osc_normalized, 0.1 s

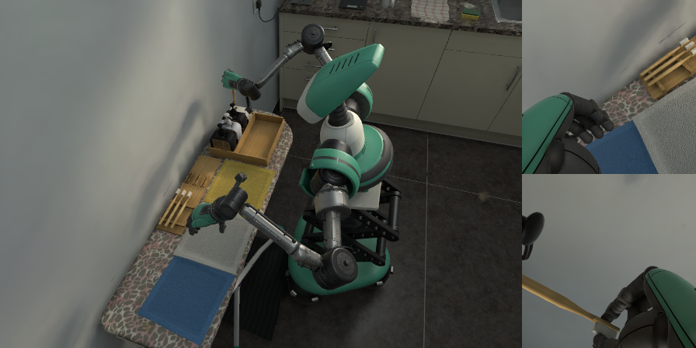R 615 -303 1022, 26 -94 -22, 97 26 2, 4, tips 15 33 124, 16 58 126, 7 45 63, -11 43 56, -22 42 51. L 401 464 1016, 1 0 -100, -100 0 -1, 59, tips 15 -10 124, 21 -84 125, 4 -84 125, -12 -84 122, -28 -86 109. Base. Camera 48 923 1903, 23 -61 -76, -95 -30 -5

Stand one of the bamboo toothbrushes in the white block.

[0.002, -0.013, -0.021, 0.000, 0.000, 0.000, 1.00, 0.000, 0.000, 0.000, 0.000, 0.000, 0.000, 0.000, 0.000, 0.000, 0.000, 0.000, 0.000, 0.000, 0.000, 0.000, 0.000, 0.000, 0.000, 0.000, 0.000, 0.000, -0.24, 0.000, 0.000, 0.000, 0.000, 0.000, 0.000, 0.000, 0.000, 0.000, 0.000, 0.000, 0.000, 0.000, 0.000, 0.000, 0.000, 0.000, 0.000]
